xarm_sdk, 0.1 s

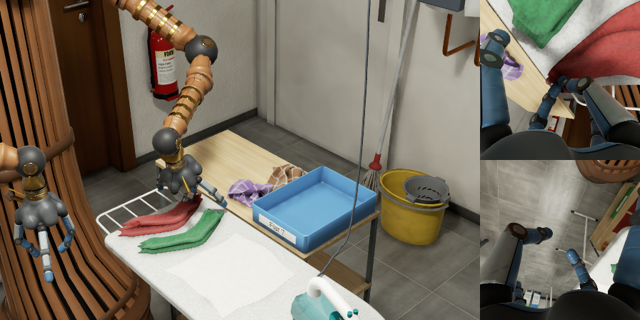R 413 -419 973, 0 0 -100, 70 71 0, 46, tips 0 -33 179, 146 0 158, 0 33 179, -146 0 157. L 563 59 917, -3 41 -91, 7 -91 -41, 0, tips 0 8 179, 116 0 177, -1 -10 179, -116 0 177. Base. Camera 1616 -1398 2124, -44 74 -52, 87 50 -2
right.set_servo_cartesian([413.0, -419.4, 973.3, 179.8, 0.1, 135.4])
right.set_gripper_position(199)
right.move_thumb(0.0, -32.6, 179.1)
right.move_index(145.7, 0.0, 157.6)
right.move_middle(-0.2, 32.6, 179.0)
right.move_ring(-146.3, 0.0, 157.1)
left.set_servo_cartesian([562.7, 58.7, 916.8, -155.5, 0.2, 4.3])
left.set_gripper_position(0)
left.move_thumb(0.0, 7.8, 178.8)
left.move_index(115.7, 0.0, 176.7)
left.move_middle(-1.0, -10.4, 178.5)
left.move_ring(-116.2, 0.0, 176.5)
base.move(0.0, 0.0, 0.0)

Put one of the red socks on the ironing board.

right.set_gripper_position(198)
right.move_index(146.4, 0.0, 157.0)
right.move_middle(-0.2, 32.7, 179.0)
right.move_ring(-146.3, 0.0, 157.0)
left.set_servo_cartesian([564.2, 54.9, 915.8, -156.6, 0.2, 3.3])
left.move_thumb(0.0, -17.3, 161.9)
left.move_index(115.4, 0.0, 176.9)
left.move_middle(-0.2, 24.3, 152.6)
left.move_ring(-116.5, 0.0, 176.1)
base.move(0.2, -0.1, 0.0)
